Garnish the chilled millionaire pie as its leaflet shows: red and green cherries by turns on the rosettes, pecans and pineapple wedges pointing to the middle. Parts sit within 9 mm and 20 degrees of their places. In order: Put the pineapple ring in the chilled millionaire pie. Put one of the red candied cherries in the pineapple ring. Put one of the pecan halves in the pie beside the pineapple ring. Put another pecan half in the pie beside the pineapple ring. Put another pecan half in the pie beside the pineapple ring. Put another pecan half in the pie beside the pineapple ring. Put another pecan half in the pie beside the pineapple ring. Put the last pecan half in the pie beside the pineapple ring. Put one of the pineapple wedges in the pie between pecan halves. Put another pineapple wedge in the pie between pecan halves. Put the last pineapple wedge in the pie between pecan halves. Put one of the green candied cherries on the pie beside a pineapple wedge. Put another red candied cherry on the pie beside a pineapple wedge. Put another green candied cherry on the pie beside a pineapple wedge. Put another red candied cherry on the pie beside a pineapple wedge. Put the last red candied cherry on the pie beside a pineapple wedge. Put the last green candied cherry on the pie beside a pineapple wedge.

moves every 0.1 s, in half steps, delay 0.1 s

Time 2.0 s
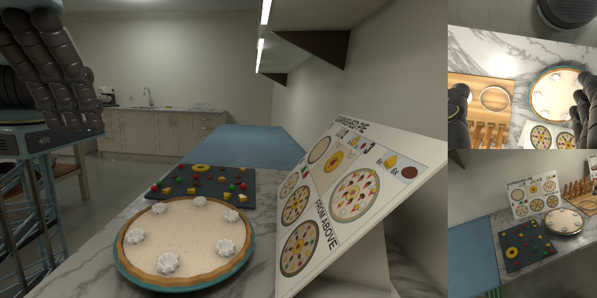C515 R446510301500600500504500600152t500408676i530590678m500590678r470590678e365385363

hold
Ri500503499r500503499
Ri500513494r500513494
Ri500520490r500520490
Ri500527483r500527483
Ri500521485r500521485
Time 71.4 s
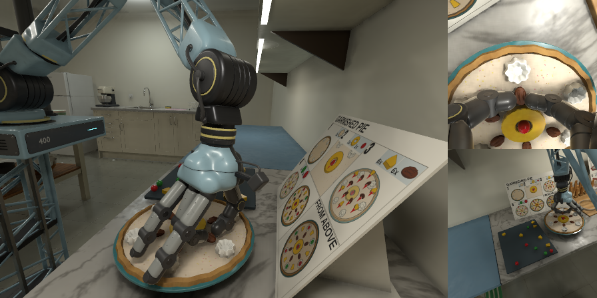C515 R494566331493599493428490432010t500480658i530620662m500513660r470616664e439421400

hold
hold
R498496501t500501500m500499500
Rt500499500m500499500
Rm500501500
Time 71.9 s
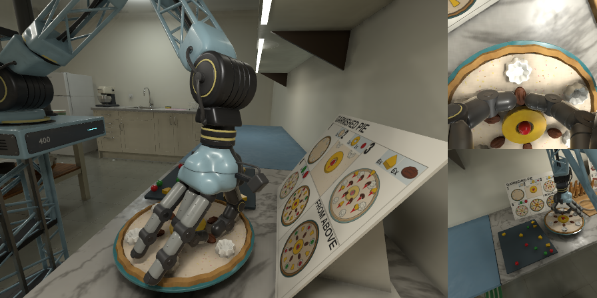C515 R494565331493599493428490432010t500480658i530620662m500513660r470616664e439421401

R500498500
R500490500t500498500i500501499m500505500r500502498
R500478500t500495500i500503497m500508500r500506496
R502462508500496500500t500495500i500504496m500508500r500507495
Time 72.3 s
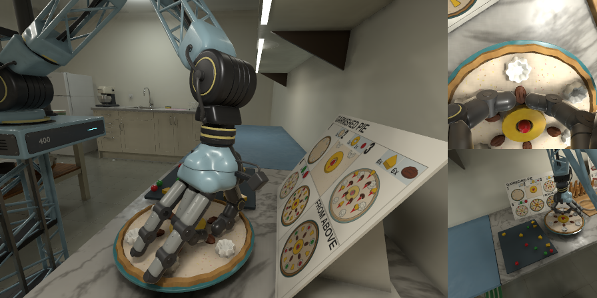C515 R494564331493599493428490432014t500478658i530619662m500516660r470617663e438420401

R504450519501490502500t500497500r500505496
R510444542499482503500r500502498
R514446566498476501500i500503497r500503497
R520460589500472500500r500505496
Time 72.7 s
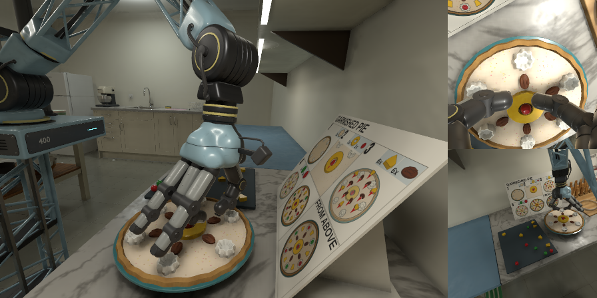C515 R496553338493599492435489425025t500475658i530619662m500523660r470621660e432413407

R523474597500472500500i500503497
R522490593500474500500i500504497r500503497
R519502583501478502500
R515508563501484502500
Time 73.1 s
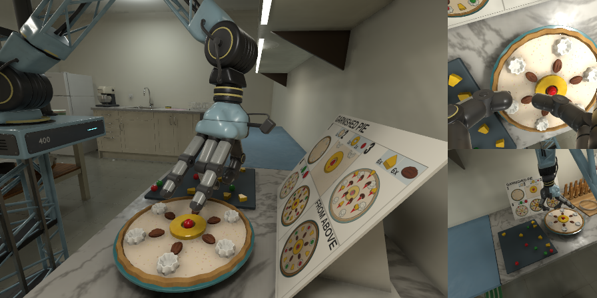C515 R500549357495599490451489414025t500474658i530617663m500523660r470625657e428409416

R511512540500490500500i500505496
R505510520i500505496
Ri500504496
R500500500
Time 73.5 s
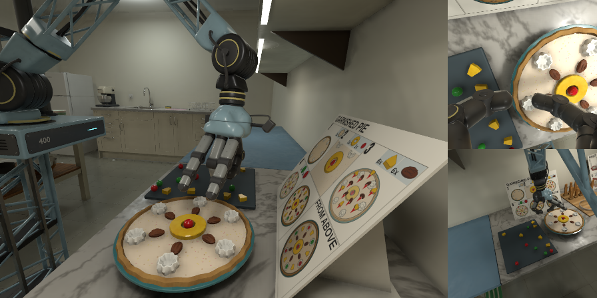C515 R502551365495599490456489411025t500474658i530623659m500523660r470625657e428409419

Ri500503497
hold
Rt500493507m500508507
Rt500473519m500529518
Rt500452520m500552519
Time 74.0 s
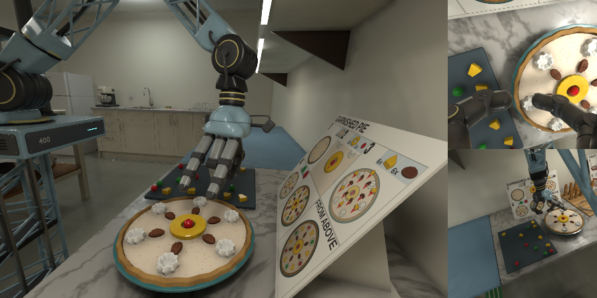C515 R502551365496599490456489411033t500471662i530622659m500528665r470625657e428409418

Rt500443510m500556509
Rt500461502
Rt500478497m500518497
Rt500490497
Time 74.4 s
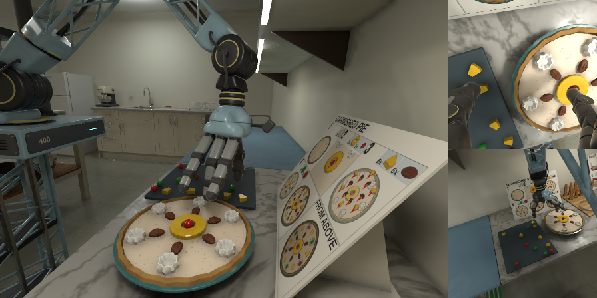C515 R502551365496599490456489411150t500414678i530622659m500587679r470625657e428409418

hold
Rt500499499i500502498m500499500
R500496504500498500500t500504499m500495500
R501492511500494500500t500508500m500492500
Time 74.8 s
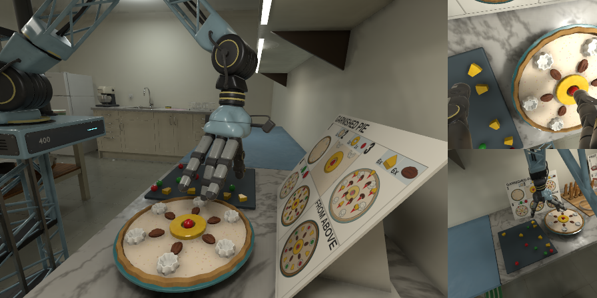C515 R502551365496599490456489411152t500409677i530622659m500589678r470625657e428409419

R505488520502492499500t500509499m500490499
R507488528502492499500t500510499m500490499
R508490539503488501500t500509499m500490499
R511490549503484501500t500507500m500490500
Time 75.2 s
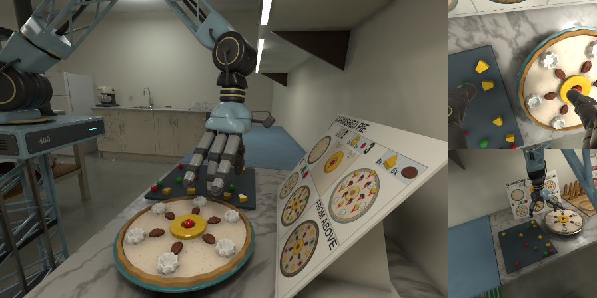C515 R503548370497600491461490408132t500421676i530621660m500576678r470625657e426407420

R514492558502482499500t500506500m500490500
R514492566502480499500t500506500m500489500
R516496574502478499500t500507499m500489500
R517498575503478501500t500508499m500489500
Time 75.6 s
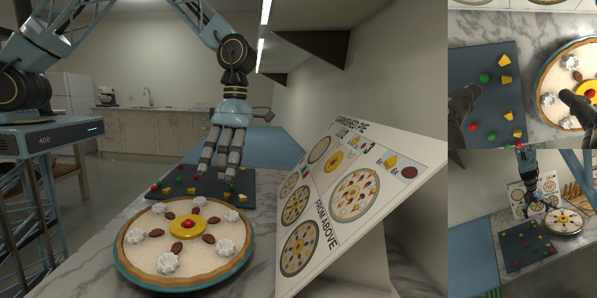C515 R506547383498600492475491404111t500428676i530621660m500563678r470625657e423406424

R518500577503478501500t500508500m500489501
R518502577504478500500t500508500m500489500
R517504575503476498500t500509500m500488500
R518508577504476500500t500509500m500488500
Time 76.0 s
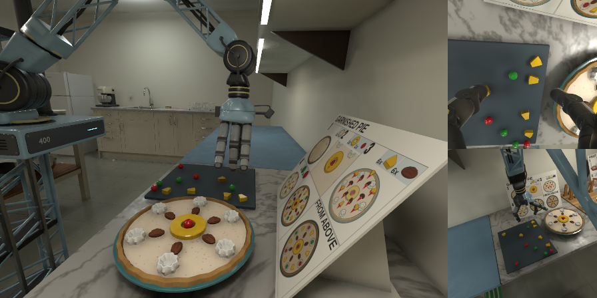C515 R510547401500600494494494400086t500438676i530621660m500548678r470625657e423406429

R518510577503478501500t500510500m500488500
R518512577503478501500t500509500m500489500
R517512575503476498500t500509500m500489500
R517516575504476500500t500510500m500490500
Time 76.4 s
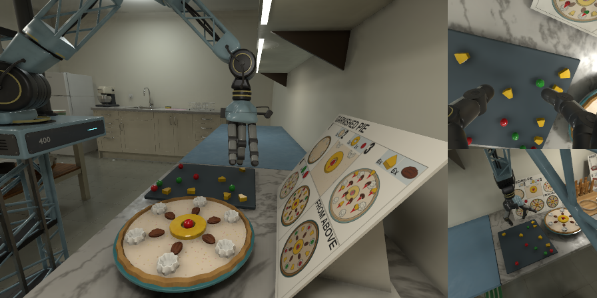C515 R514549416500600495508495400065t500447676i530621660m500536678r470625657e424408433

R518520573504478500500t500511500m500495500
R518526573504478500500t500512500m500496500
R515528567503478501500t500512500
R514530561503480501500t500512500
